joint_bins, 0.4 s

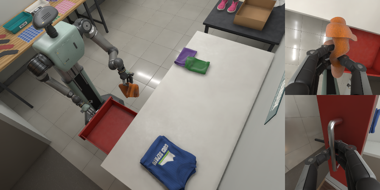R joints -46 -2 -8 88 12 16 -1, 254 -197 704, 84 -6 -54, 54 0 84, 0, tips 0 -5 143, 23 -1 146, 0 6 148, -23 2 146. L joints 19 18 -39 116 52 -115 89, 506 139 993, 24 -5 -97, 13 -99 9, 11, tips 0 19 144, 23 -2 145, 0 -10 146, -23 -2 146. Torso joints 865. Base. Camera 1263 -469 2266, -39 38 -84, 83 55 -14

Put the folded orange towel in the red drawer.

131 128 128 128 128 125 128 0 128 128 128 128 128 128 128 127 128 128 128 128 128 127 129 126 128 128 127 0 128 128 128 128 128 128 128 128 128 128 128 128 128 128 128 128
